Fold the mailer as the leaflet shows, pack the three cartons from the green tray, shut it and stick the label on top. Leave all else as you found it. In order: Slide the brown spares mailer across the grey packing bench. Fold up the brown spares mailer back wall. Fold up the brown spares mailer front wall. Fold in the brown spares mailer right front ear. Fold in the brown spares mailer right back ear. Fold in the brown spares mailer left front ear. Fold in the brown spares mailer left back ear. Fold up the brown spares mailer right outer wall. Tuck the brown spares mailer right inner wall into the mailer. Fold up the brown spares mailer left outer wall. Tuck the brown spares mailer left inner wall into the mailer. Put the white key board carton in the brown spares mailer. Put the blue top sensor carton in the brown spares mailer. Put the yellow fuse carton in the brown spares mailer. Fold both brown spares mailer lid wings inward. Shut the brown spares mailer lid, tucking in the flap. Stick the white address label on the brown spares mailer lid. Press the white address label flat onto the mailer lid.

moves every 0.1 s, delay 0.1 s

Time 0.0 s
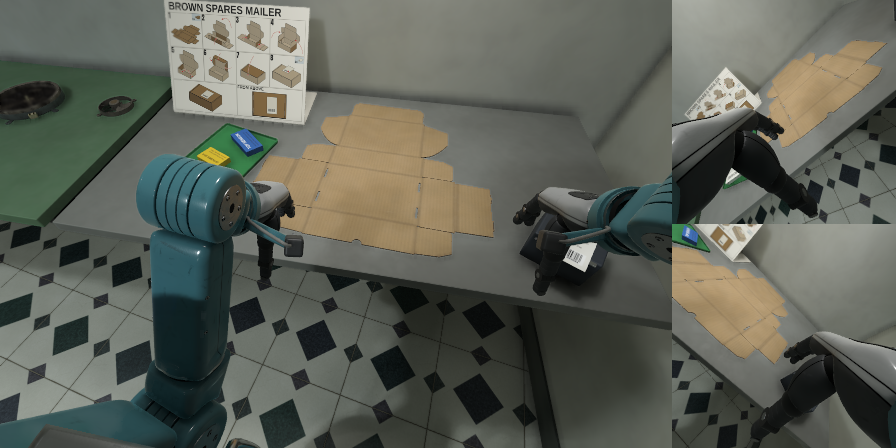C550 R568597319500600500516500599096t515488623i521606624m504606625e619576254 L477602327500600500484500401096t515512623i521394624m504394625e453611265 E510551

hold
E492495
E475485
E460476
E461476
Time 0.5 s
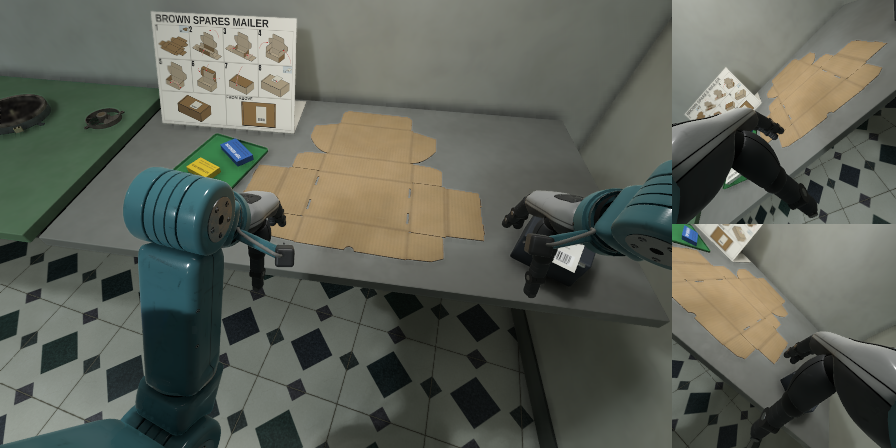C547 R561597324500600500508500600096t515488623i521606624m504606625e617577263 L469603324500600500492500400096t515512623i521394624m504394625e451612261 E505548

hold
hold
hold
hold
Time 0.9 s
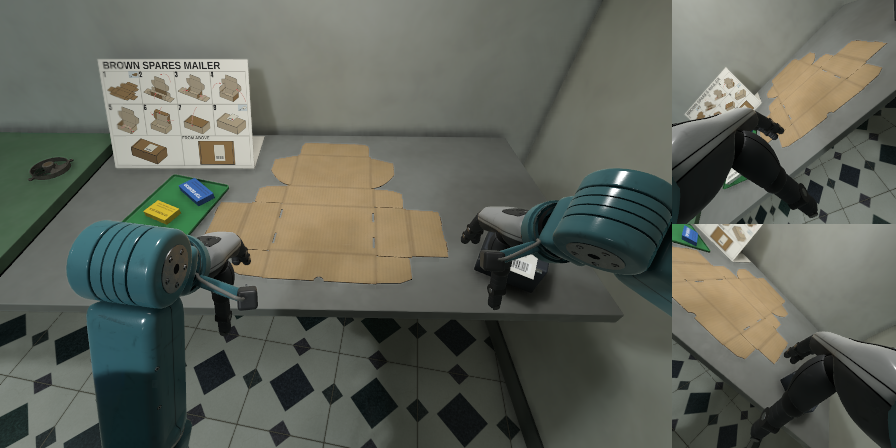C544 R553598328500600500499500600096t515488623i521606624m504606625e614578273 L461604320500600500501500400096t515512623i521394624m504394625e449613256 E500545

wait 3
E509499
E533497
E565494
E594491
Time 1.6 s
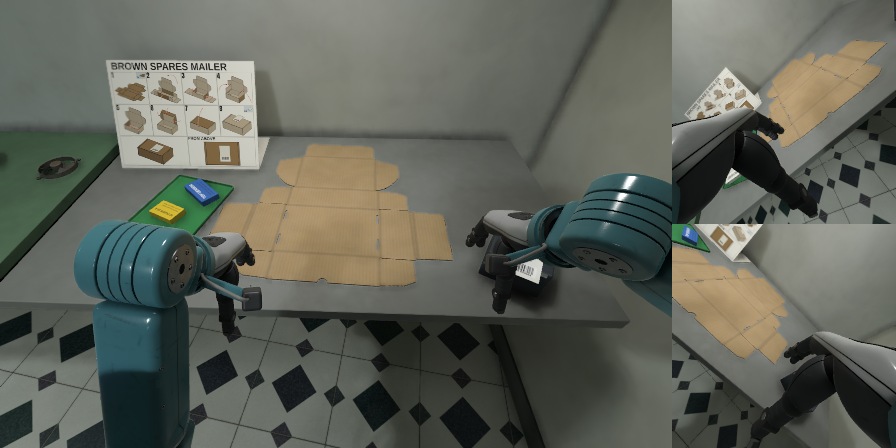C544 R560599324500600500506500600096t515488623i521606624m504606625e616578264 L468604323500600500493500400096t515512623i521394624m504394625e450613259 E504544

E607489
E600490
E573493
hold
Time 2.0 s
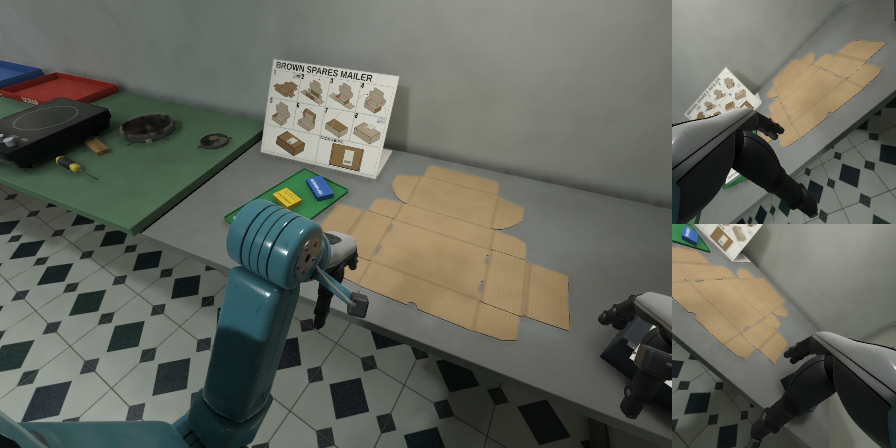C541 R593599290500600500547500588096t515488623i521606624m504606625e619579212 L509605328500600500452500412096t515512623i521394624m504394625e466614277 E529542

hold
hold
hold
hold
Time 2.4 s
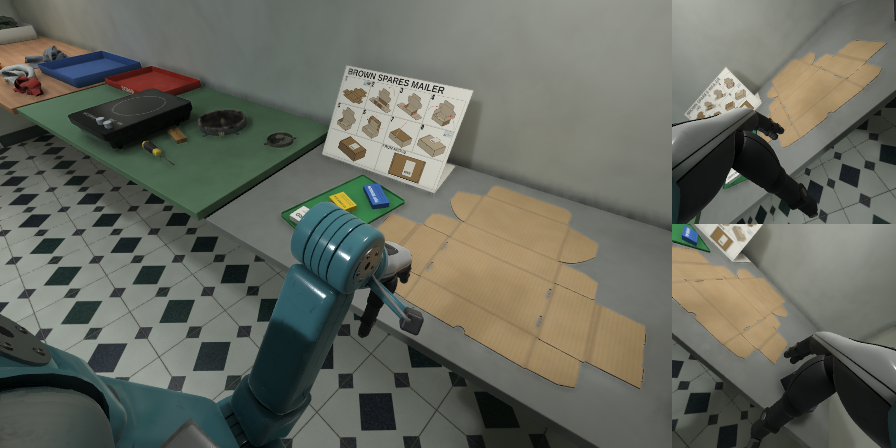C541 R598599281500600500556500583096t515488623i521606624m504606625e617579201 L518605326500600500444500417096t515512623i521394624m504394625e471614280 E534541

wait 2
E493500
E473500
E443500
E409500
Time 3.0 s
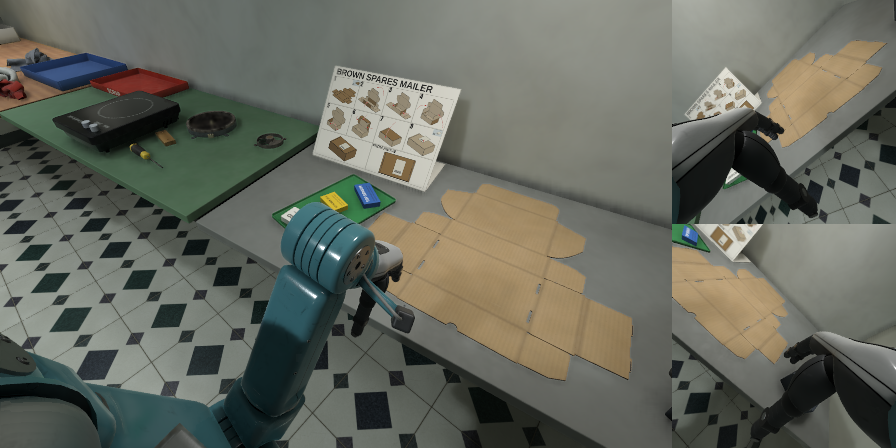C541 R593599290500600500547500588096t515488623i521606624m504606625e619579212 L509605328500600500453500412096t515512623i521394624m504394625e466614277 E529541

E381500
E361500
E353500
E356500
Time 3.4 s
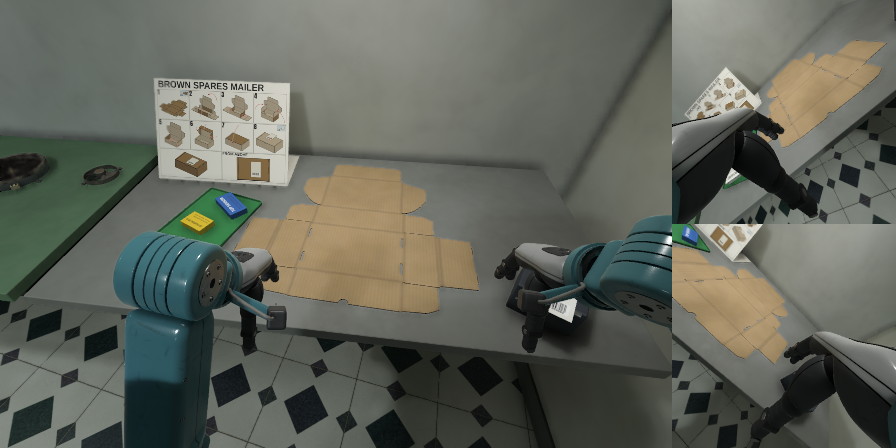C541 R556599326500600500502500600096t515488623i521606624m504606625e615579269 L464605321500600500498500400096t515512623i521394624m504394625e449614257 E502541

E371500
E397500
E431500
hold
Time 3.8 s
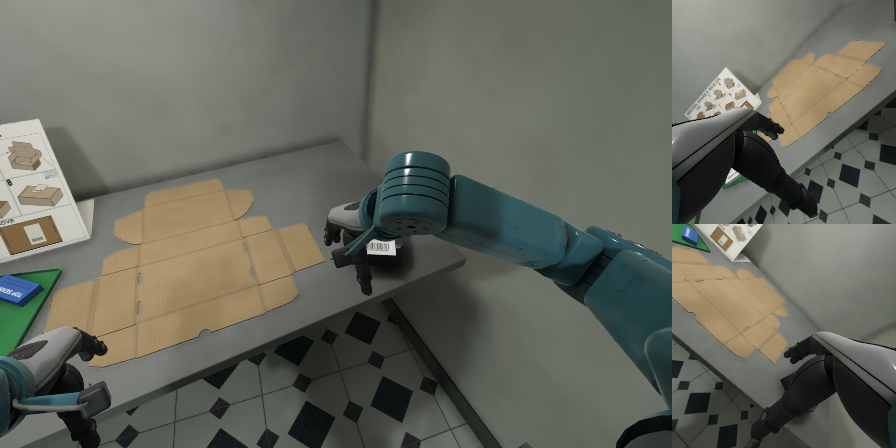C541 R496599341500600500447500585096t515488623i521606624m504606625e577579325 L422605287500600500553500415096t515512623i521394624m504394625e444614225 E469541

hold
hold
hold
hold
hold
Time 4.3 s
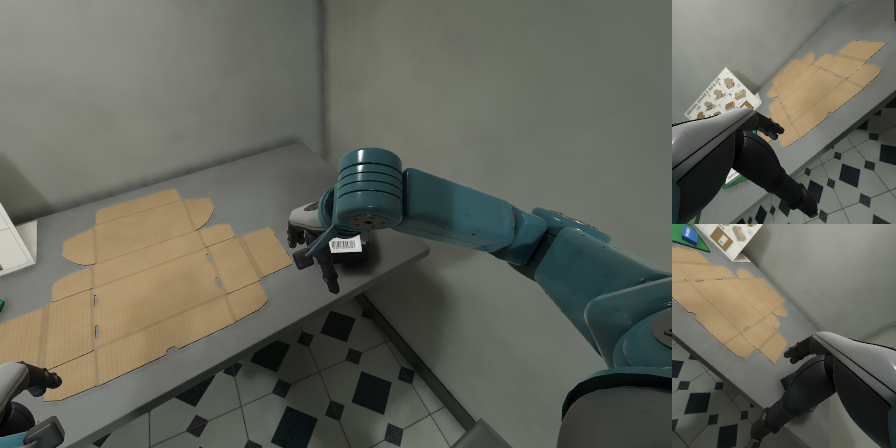C541 R490599341500600500443500582096t515488623i521606624m504606625e572579329 L419605283500600500557500418096t515512623i521394624m504394625e444614222 E466541

hold
E506500
E523500
E550500
E581500
E610500
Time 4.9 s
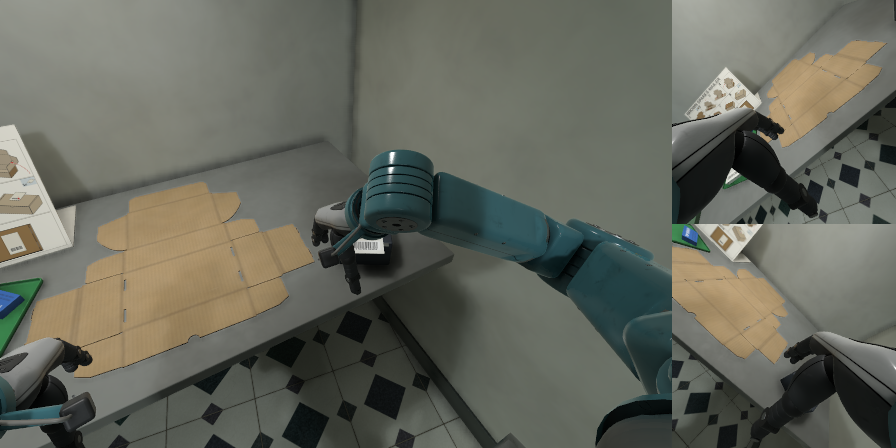C541 R509599341500600500458500591096t515488623i521606624m504606625e587579315 L429605296500600500542500409096t515512623i521394624m504394625e444614232 E476541

E634500
E651500
E660500
E660500
